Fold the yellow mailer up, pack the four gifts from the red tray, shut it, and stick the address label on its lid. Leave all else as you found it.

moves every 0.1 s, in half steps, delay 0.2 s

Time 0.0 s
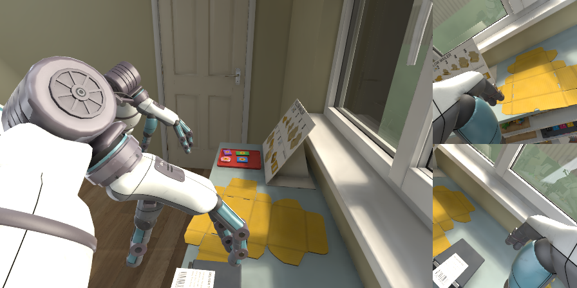C523 R491575319501600500599499514119t521487652i530630654m506630655e450586222 L459590440499600501401499485119t521513652i530370654m506370654e386611507

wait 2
B500503499
B500506497
B500509495
B501512494
B501515493
B501518492
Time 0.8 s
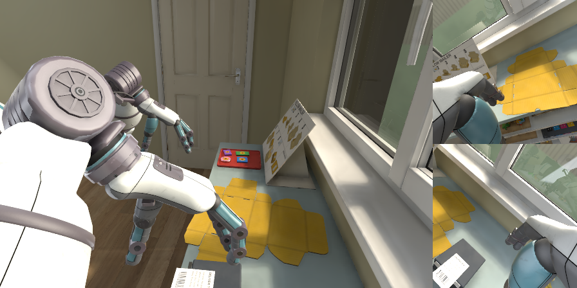C523 R490575320501600500599499514119t521487652i530630654m506630655e448586223 L459590441499600501401499486119t521513652i530370654m506370654e387611508

B501520491
B501523489
B501526488
B501528486
B502530486
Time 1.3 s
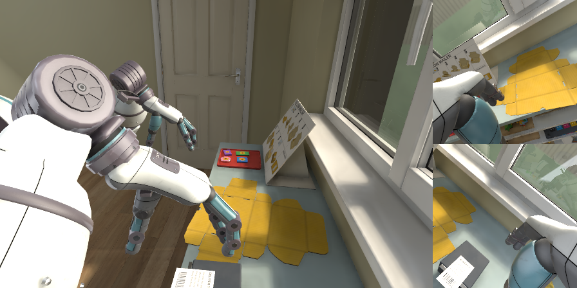C523 R488575325501600500599499510119t521487652i530630654m506630655e444586228 L461590446499600501401499490119t521513652i530370654m506370654e391611515

B502532485
B502534484
B502536483
B502537482
B502539481
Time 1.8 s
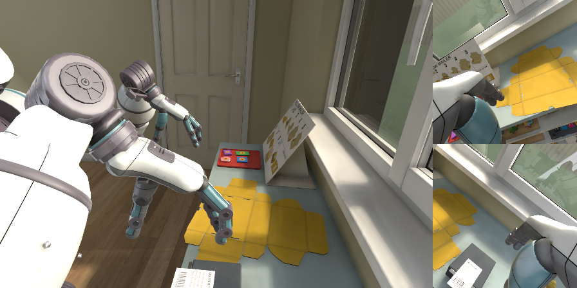C523 R486575333501600500600499505119t521487652i530630654m506630655e436586238 L465590455499600501400499495119t521513652i530370654m506370654e398611527

B502540481
B502541480
B503541480
B503542480
B503543480
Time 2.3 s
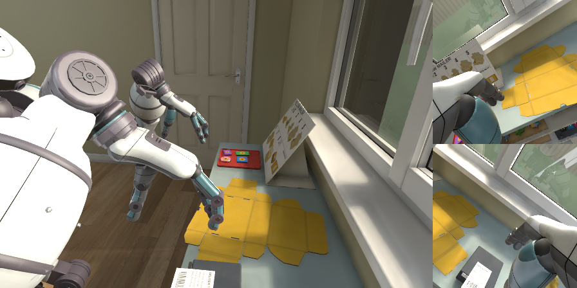C523 R483575342501600500600499498119t521487652i530630654m506630655e427586251 L471590466499600501400499502119t521513652i530370654m506370654e408611542

B502543480
B502543480
B502542480
B502541480
B502541480
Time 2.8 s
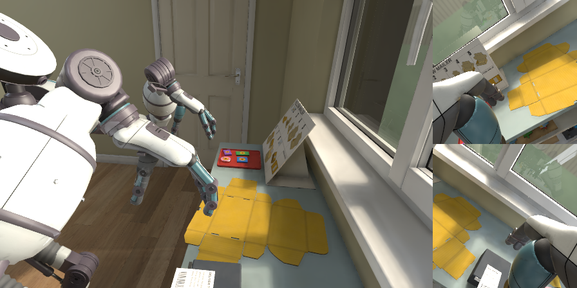C523 R480575353501600500600499491119t521487652i530630654m506630655e419586266 L477590477499600501400499509119t521513652i530370654m506370654e421611557

B503540481
B503539481
B502537482
B502536483
B502534484
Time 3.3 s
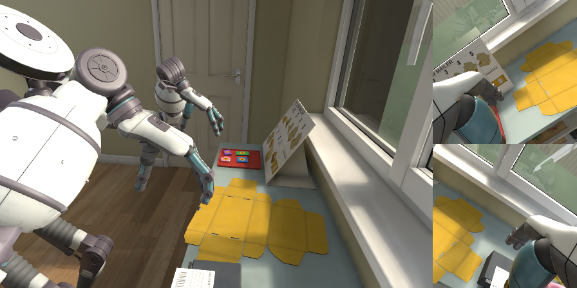C523 R479575363501600500599499484119t521487652i530630654m506630655e411586280 L484590487499600501401499516119t521513652i530370654m506370654e433611571

B502532485
B501530486
B501528487
B501525488
B501523489
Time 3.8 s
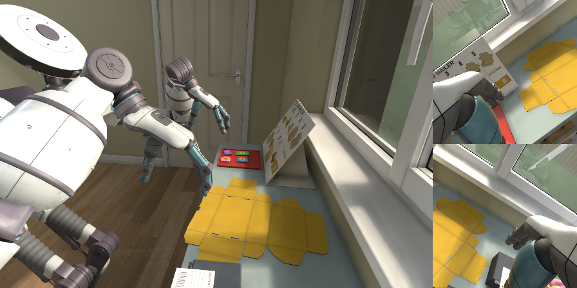C523 R478575371501600500598499479119t521487652i530630654m506630655e406586292 L490590494499600501402499521119t521513652i530370654m506370654e444611582

B501520490
B501518491
B501515493
B501512495
B500508496
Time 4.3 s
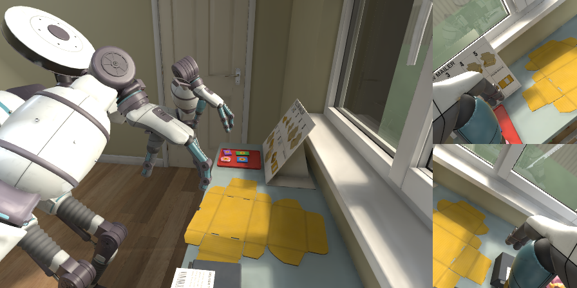C523 R478575376501600500597499475119t521487652i530630654m506630655e403586301 L494590499500600501403499524119t521513652i530370654m506370654e452611588

B500505497
hold
hold
hold
hold
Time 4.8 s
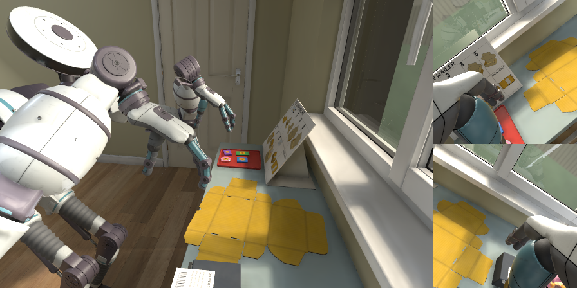C523 R478575377501600500597499474119t521487652i530630654m506630655e402586304 L496590500500600501403499525119t521513652i530370654m506370654e455611591

R500502500 L500502500
Re493496499 Le492496504
hold
Re488488498 Le484488507
Re484488497 Le480488509
R500500500e481482498 Le474482512
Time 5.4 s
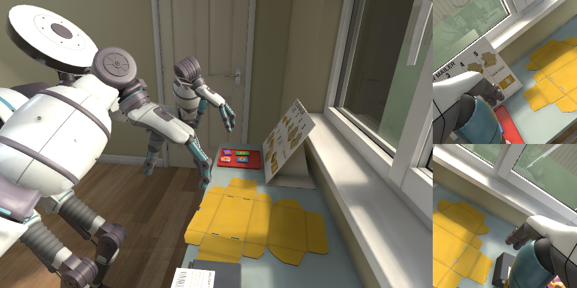C523 R478575377501600500597499474119t521487652i530630654m506630655e401586303 L496590500500600501403500525119t521513652i530370654m506370654e454610591

Re478484498 Le474484512
Re478480498 L502502501e471482513
Re477478497 Le471480513
Re477478497 Le471478513
Re477478499 Le471478513
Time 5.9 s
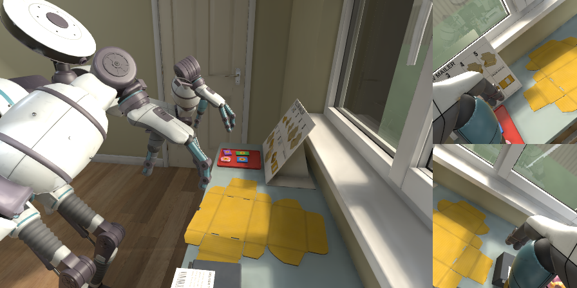C523 R478576377501600500597499474119t521487652i530630654m506630655e396582303 L496590500499600501403499526119t521513652i530370654m506370654e448606593

Re476478498 Le470476511
Re476474498 Le469474513
Re476474498 Le469472513
Re476472498 Le470470511
R499502502e476472498 Le470470511
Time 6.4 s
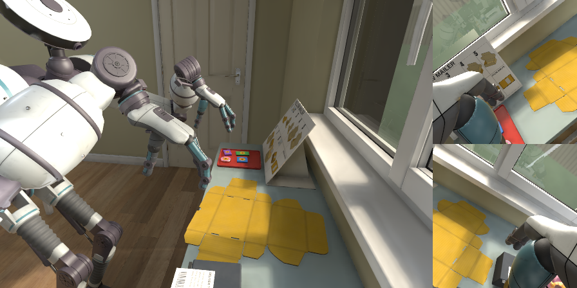C523 R478576377501600500597499474119t521487652i530630654m506630655e391576302 L496590500499600501403499526119t521513652i530370654m506370654e441600596

Re476472498 Le470470511
Re477472499 Le471470510
Re477470499 Le472468508
R500500500e477470499 Le472468508
R500498500e479470501 Le475468508
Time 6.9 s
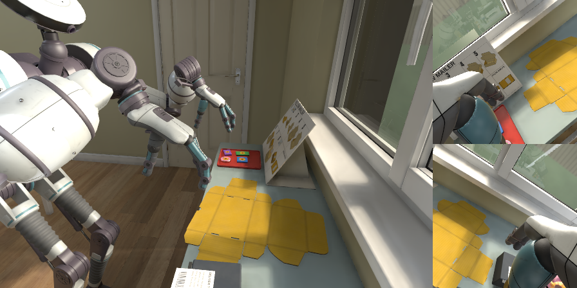C523 R478576377501600500597499474119t521487652i530630654m506630655e385568302 L496590500499600501403499526119t521513652i530370654m506370654e434593599

Re482474500 L500500500e479474506
Re486480501 Le483480504
R500498500e489484501 L500498500e487484503
Re492488501 Le492488501
L500498500
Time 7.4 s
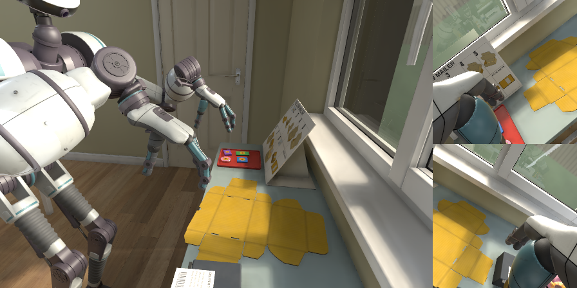C523 R478576377501600500597499474119t521487652i530630654m506630655e380562302 L495590500499600501403499526119t521513652i530370654m506370654e428586601

hold
hold
hold
hold
hold
Lm500501500
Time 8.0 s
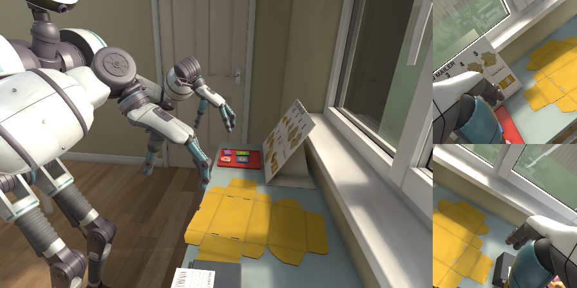C523 R478576377501600500597499474119t521487652i530630654m506630655e379560302 L496590500499600501403499526119t521513652i530370654m506370654e427584601

Li497500500m500518500
Li494500500m500549485
Li493500499m502567457
Lm503554443
Li497499500m503526456
hold
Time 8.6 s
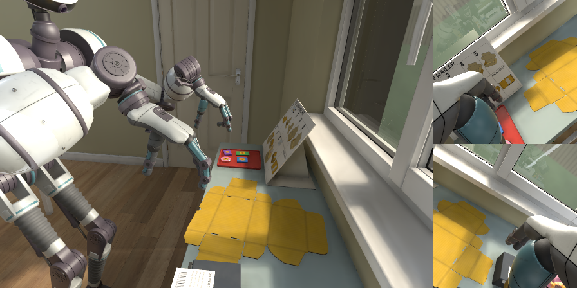C523 R478575377501600500597499474119t521487652i530630654m506630655e379560302 L496590500499600501403499526092t521514652i524371653m506432626e427584601

Lm500501493
hold
hold
R500502503502500501500
R499504507504498501500
R498506512506496502500
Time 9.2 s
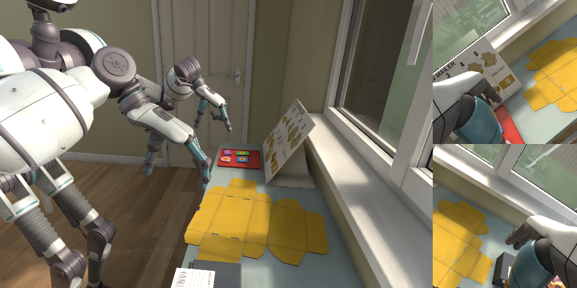C523 R478575377501600500597499474119t521487652i530630654m506630655e379560302 L496590500499600501403499526085t521514652i522372653m508446593e427584601

R497510516509494502500e493498499
R499512520512492505500e494496498
R500514526515492504500e494498498
R497516532518492507500e496504499
R495514537522490508500e493504499
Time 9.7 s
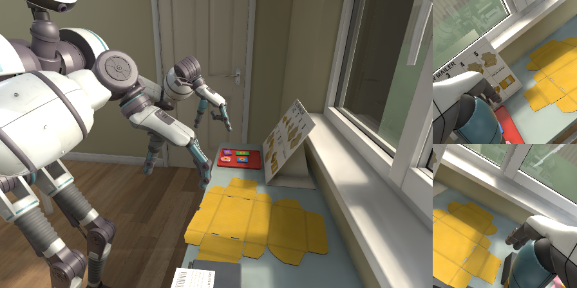C523 R477578382498600507598504479119t521487652i530630654m506630655e378560302 L495590500499600501403499526085t521514652i522372653m508446593e427584601

R494514542525488508500e491504498
R493514543528488507500e488506498
R492512548532490508500e488508498
R494508552536490509500e488508498
R491504555539490509500e487508497
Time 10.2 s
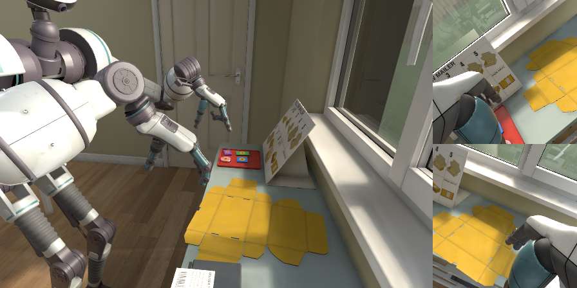C523 R476581393490596526599513490119t521487652i530630654m506630655e378561302 L496590500499600501403499526085t521514652i522372653m508446593e426584601

R494496555543492507500e486506499
R494490555548496508500e484506497
R497484554549498509500e486508499
R501476550552500509500e486510499
R507466542555502509500e483510499
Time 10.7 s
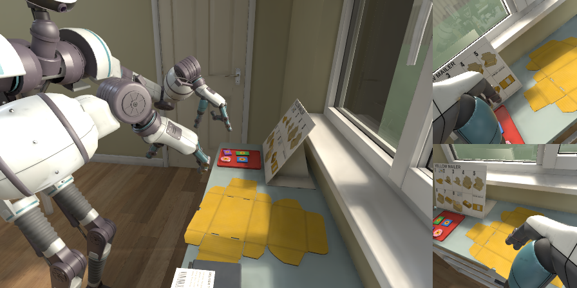C523 R473580408480580557597522504119t521487652i530630654m506630655e375563302 L496590500499600501403499526085t521514652i522372653m508446593e426584601

R513460534559506510500e483510499
R521452525561512511500e483508499
R530450514562516512500e483510499
R541446500562522512500e483508499
R551446485564526514500e482512500
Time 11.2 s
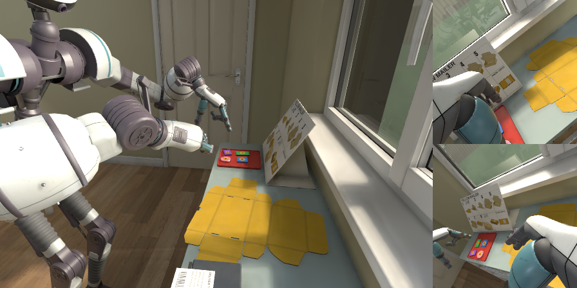C523 R476569419477543588596527512119t521487652i530630654m506630655e372565302 L496590500499600501403499526085t521514652i522372653m508446593e426584601

R560448472566532518500e483514502
R568454465568536525500e487518503
R574464460571538530500e495520506
R577472460576538537500e504526511
R579488464583538547500e510532516
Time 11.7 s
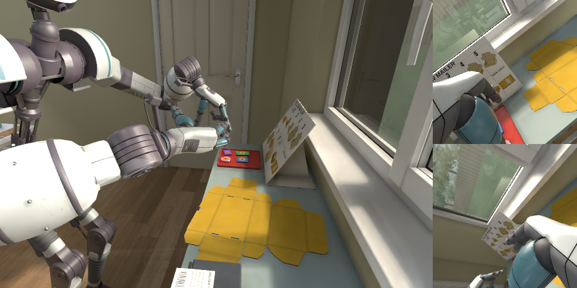C523 R492553414499487599593537506119t521486652i530630654m506630655e369568302 L495590500499600501403499526085t521514652i522372653m508446593e426584601

R577506473590534561500
R574520486596530569500
R565536497599528574500
R557548503601528576500
R549556497594528575500
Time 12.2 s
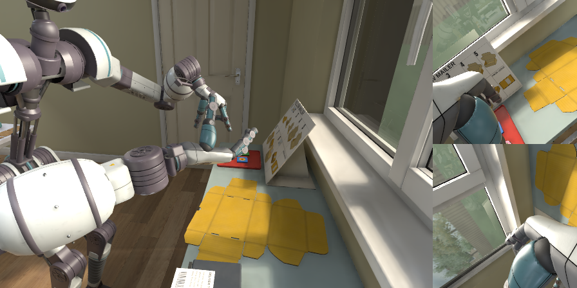C523 R513551405545435561569569523119t521486652i530630654m506630655e372576306 L495590500499600501403499526085t521514652i522372653m508446593e426584601

R541562487585530570500
R537562471569536564500
R533564454555540559500e537496512
R527560439542542556500e535486505
R516562433531542554500e532484505
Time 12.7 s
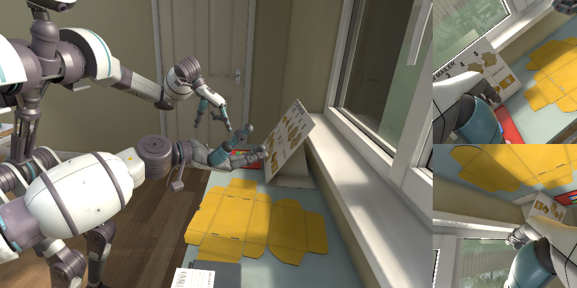C523 R526566398589454497538569562119t521486652i530630654m506630655e381583313 L495590500499600501403499526085t521514652i522372653m508446593e426584601

R506562433524540553500e532486505
R497562435518538554500e531486507
R485562443514536553500e532486508
R473556451510532554500e532484508
R461554460508530556500e532486508
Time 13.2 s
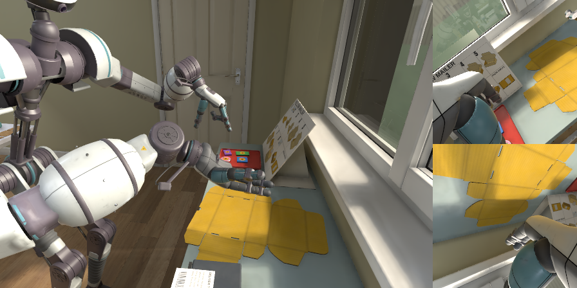C523 R529584380591502459528569567119t521486652i530630654m506630655e389580315 L496590500499600501403499526085t521514652i522372653m508446593e426584601

R453544466507526555500e531486510
R446536474507522555500e531486510
R441528480506520552500e529488509
R436520486506518552500e531488510
R435512493508516553500
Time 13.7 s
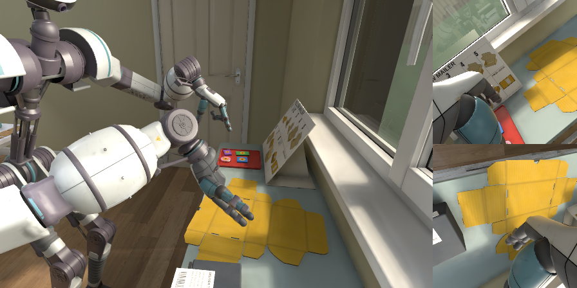C523 R516598370570543443509574567119t521486652i530630654m506630655e395576316 L496590500499600501403499526085t521514652i522372653m508446593e426584601

R439508502512516551500
R447506511517516545500
R461506519522516539500e523496513
R476506527527518530500e518498512
R491508536533522522500e515504513
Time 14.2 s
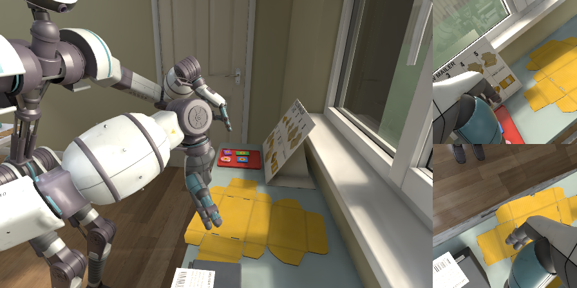C523 R499603370538572442488566574119t521486652i530630654m506630655e401574319 L496590500500600501403499526085t521514652i522372653m508446593e427584601

R503510544537526518500e511512515
R512510549541528513500e510514513
R520508551542530509500e505514512
R526508550542530509500e504518511
R530500543539530506500e502516510
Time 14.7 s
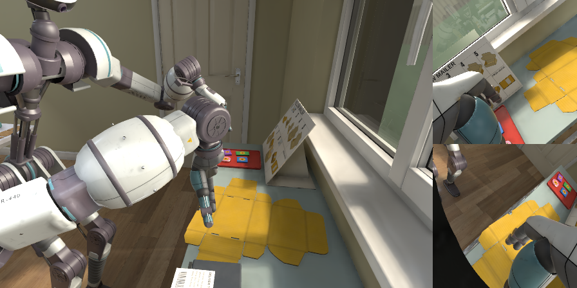C523 R497605382514592462496538592119t521486652i530630654m506630654e405575322 L496590500499600501403499526085t521514652i522372653m508446593e426584601

R528500536533528504500e499514507
R526498529529524503500e498512506
R524496525524520502500e498510506
R520498519520516501500e496510505
R516498516516512500500e497508503
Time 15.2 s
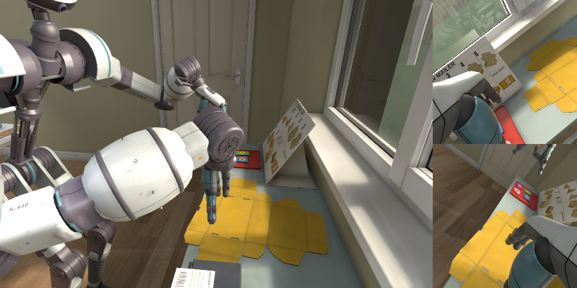C523 R503606393502599489517510598119t521486652i530630654m506630654e406579324 L496590500500600501403499526085t521514652i522372653m508446593e427584601

R511498509512508502500
R506498505507506501500
hold
hold
hold
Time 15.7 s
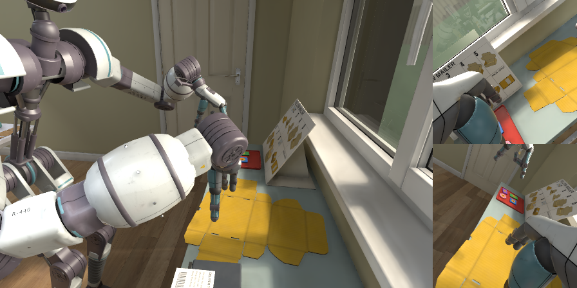C523 R506605396500600500526500597119t521486652i530630654m506630654e406581325 L496590500499600501403499526085t521514652i522372653m508446593e426584601

R510522513 L521508478498514499500t500498501i500503501
R517544527 L544516456495528496500t500494501i500506501
R523560535 L557522443494536495500t500491501i500509501
R523558532 L559522445494536495500t500489501i500510500
R513562521 L556520445494536495500t500489501i500507499
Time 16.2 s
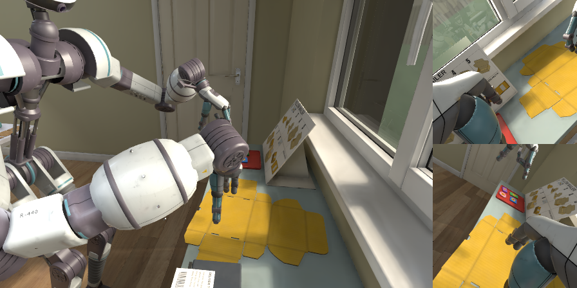C523 R508611399500600500526500597119t521486652i530630654m506630654e407583328 L501592495501600499407501537079t521511652i522378655m508446593e428586599

R504566508 L554518444492536494500
R498570499 L554518444492536494500i500504499
R498570499e485522506 L556520445492536494500t500499498i500507500
R500560500e489516504 L556520445492536494500t500495499i500510496
R500548500 L557520446492536494500t500492499i501511490
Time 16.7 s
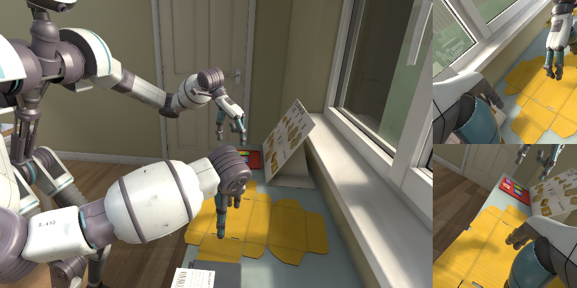C523 R510627403500600500526500597119t521486652i530630654m506630654e407589333 L515597480503600494424506564060t522498654i522390655m508446593e436591589

R500540500 L556522445492536494500t500491499i500504495
R498544499 L556522445494536495500t500490493i500503493
R498542499 L559522445494536495500i500501496
L563524443494536495500t500496493
Rm499501502 L563526443494536495500t500498494
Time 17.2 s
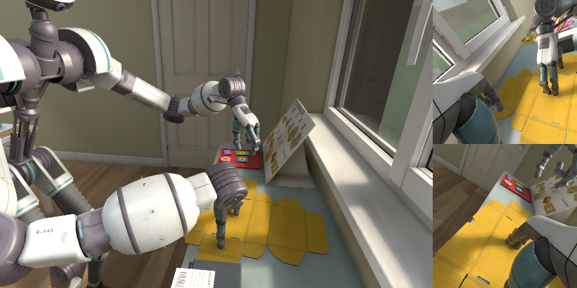C523 R510634403502600502526497597119t521485652i530630654m506630653e405593334 L528602466504599487448513585041t522485650i522402646m508446593e445594576

L561524442494536495500t500498499i500502500
Rt501502501m498502503 L563522443494534495500t501499497i500500501
L557528446494532495500i500499500
L539554465495522496500i500499500
R498542499t501502501 L520582485500508497500
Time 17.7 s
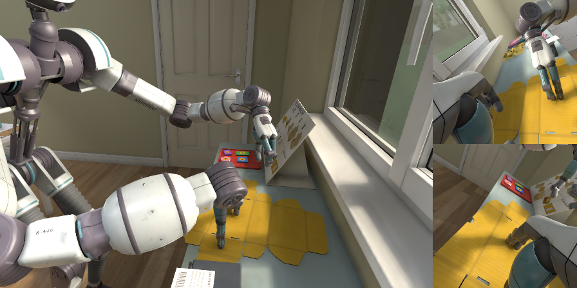C523 R510634403503600503526497597119t521485651i530630654m507629654e404593334 L543607452503598481478519596036t523481643i523403644m508446593e457594558

Rm498503502 L508598499
L506592502
Rm498503502 L504562501
Rt502503501 L504528498
hold
